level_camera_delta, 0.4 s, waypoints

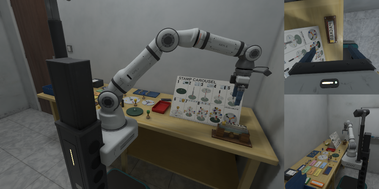R 478 278 658, 0 100 1, -44 0 -90, 110. Base. Camera 518, 0 37 93, 100 -1 0

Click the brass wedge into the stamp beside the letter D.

done
